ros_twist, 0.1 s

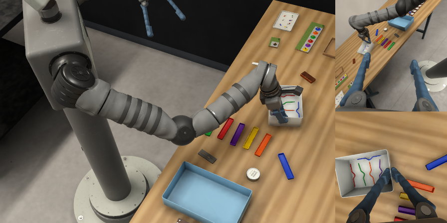R 721 -321 50, 31 -14 -94, -40 -92 0, 1. L 395 45 312, 17 -75 -64, -90 14 -40, 124. Camera 194 -1144 1307, 8 62 -78, 96 -26 -11

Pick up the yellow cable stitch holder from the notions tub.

right_twist: {linear: {x: -0.068, y: 0.067, z: 0.002}, angular: {x: 0.00, y: -0.01, z: 0.09}}
right_gripper: {position: 0.000}
left_twist: {linear: {x: 0.096, y: -0.042, z: -0.049}, angular: {x: 0.05, y: 0.44, z: 0.36}}
left_gripper: {position: 0.084}
